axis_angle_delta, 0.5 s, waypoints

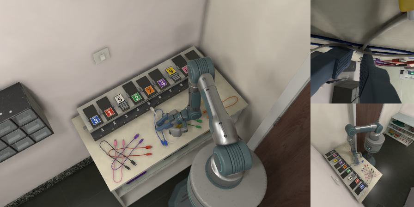R 477 71 819, 30 79 -54, -89 44 14, 17. Base. Camera -120 429 2403, 42 -24 -88, -55 -84 -3

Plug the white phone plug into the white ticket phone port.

position: 0.0 0.0 -0.1; rotation: 0.54 -0.24 -0.81 0.2; gripper: 0.8
base: 0.0 0.0 0.0
